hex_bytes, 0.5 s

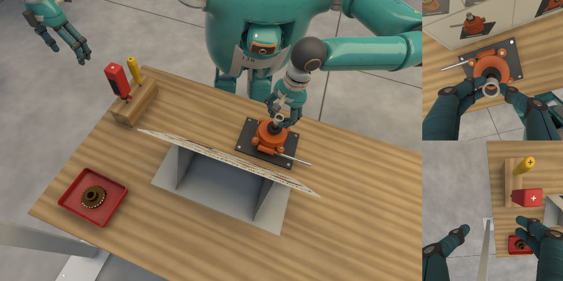R -374 449 527, 0 100 -1, 92 -1 -40, 79, tips 0 -48 145, 12 48 146, -12 48 147. L 221 577 414, 1 100 0, -74 0 68, 19, tips 0 18 145, 12 -18 147, -12 -18 146. Base. Camera 727, 3 87 50, 100 -3 0

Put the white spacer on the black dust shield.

8008008008008008005EC80080080080080080080080080080A7F788B800800800F74800800800800800800800800800800800800
